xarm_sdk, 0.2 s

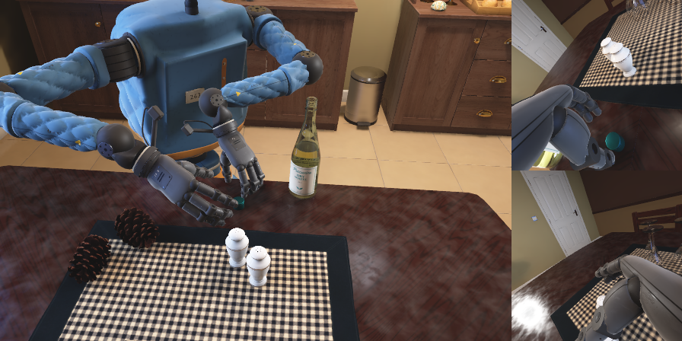R 598 -282 219, 22 79 -58, 96 -27 0, 96, tips 17 -13 122, 29 106 123, 6 107 125, -18 107 121. L 474 -137 80, 0 1 -100, -100 -5 0, 59, tips 17 -9 124, 27 -85 125, 6 -84 125, -16 -85 121. Camera 1120 -628 739, -61 52 -60, 65 76 1
right.set_servo_cartesian([598.3, -281.6, 218.6, -179.7, -54.6, 74.3])
right.set_gripper_position(850)
right.move_thumb(16.9, -12.7, 121.9)
right.move_index(29.1, 106.0, 123.5)
right.move_middle(5.6, 107.0, 124.6)
right.move_ring(-18.0, 106.8, 121.1)
left.set_servo_cartesian([473.8, -136.6, 80.1, -179.8, 0.4, -87.2])
left.set_gripper_position(520)
left.move_thumb(16.9, -9.2, 123.9)
left.move_index(27.0, -84.5, 124.9)
left.move_middle(5.6, -84.5, 124.6)
left.move_ring(-16.0, -85.2, 121.1)

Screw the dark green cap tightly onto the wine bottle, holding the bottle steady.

right.set_servo_cartesian([598.3, -281.6, 218.7, -179.7, -54.6, 74.3])
right.move_index(29.1, 105.9, 123.5)
left.set_servo_cartesian([473.2, -136.2, 80.3, -179.8, 0.4, -87.2])
left.set_gripper_position(522)
left.move_thumb(17.0, -9.6, 123.9)
left.move_index(26.9, -84.7, 124.9)
left.move_middle(5.6, -83.4, 124.7)
left.move_ring(-16.1, -84.1, 121.1)
